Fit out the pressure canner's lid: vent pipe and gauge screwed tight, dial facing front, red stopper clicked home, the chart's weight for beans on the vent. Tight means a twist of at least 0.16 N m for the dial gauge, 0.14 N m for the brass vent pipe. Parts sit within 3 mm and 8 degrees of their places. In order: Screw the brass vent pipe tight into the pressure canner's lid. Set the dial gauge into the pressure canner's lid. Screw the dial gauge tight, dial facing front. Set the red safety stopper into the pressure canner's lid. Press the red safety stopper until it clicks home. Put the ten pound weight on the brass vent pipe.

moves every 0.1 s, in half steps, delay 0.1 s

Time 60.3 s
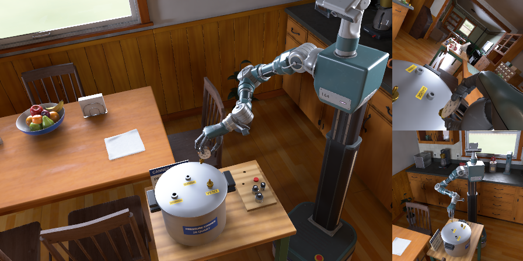C539 R484760534467593486410464475036t516522624i524565624m506581626r490543556l478542551e541732625

R431484450513498466500
R443486459512498468500
R456488468511498474500
R467490476508500480500
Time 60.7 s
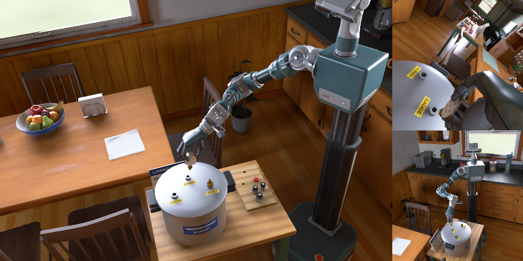C539 R471758524491599496405490472036t516522624i524565624m506581626r490543556l478542551e530731607

R480494483507500488500t499530491i499498500
R489494490504500493500
R496496495502500496500
hold
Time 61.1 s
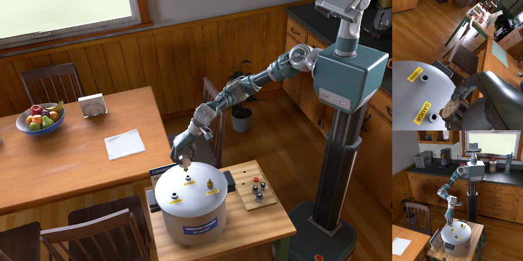C539 R466757521500600500404500472036t515522624i524565624m506581626r490543556l478542551e527729600

hold
R504498500
hold
hold
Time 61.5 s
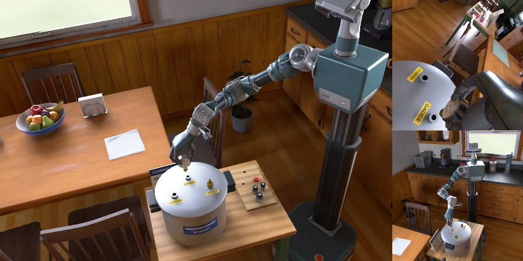C539 R466757521500600500404500472036t515522624i524565624m506581626r490543556l478542551e527729600

R504498502
R505496503
hold
hold
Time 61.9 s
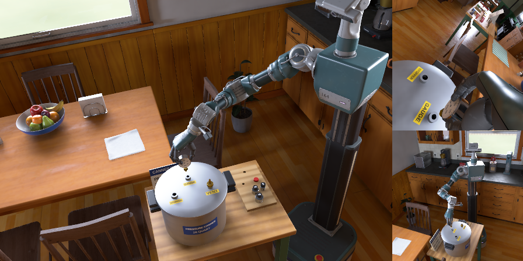C539 R467757522500600500404500472036t515522624i524565624m506581626r490543556l478542551e527729601

hold
R508512497504496502500
R513524493506494505500
R515532492508494506500e504506500
R514530491506494505500e503504499
